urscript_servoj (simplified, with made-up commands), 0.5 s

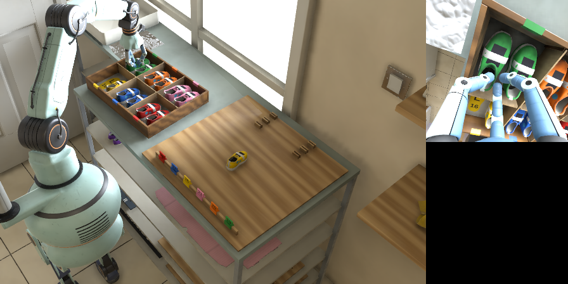R joints 63 36 77 10 61 116, 260 -526 883, 0 -3 -100, -100 5 0, 11, tips 0 -14 147, 11 7 146, -11 7 146. Torso joints 165. Base. Camera -1265 309 2144, 54 -45 -71, -63 -77 1
servoj([1.0932, 0.6318, 1.3437, 0.1814, 1.0597, 2.0209])
rq_move(235)
set_thumb([0.000, -0.014, 0.147])
set_index([0.011, 0.007, 0.146])
set_middle([-0.011, 0.007, 0.146])
set_torso([0.165])
set_base([0.000, 0.000, 0.0000])

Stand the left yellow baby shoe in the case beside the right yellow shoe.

servoj([1.1630, 0.5477, 1.3907, 0.1860, 1.1056, 1.9481])
rq_move(234)
set_thumb([0.000, -0.013, 0.146])
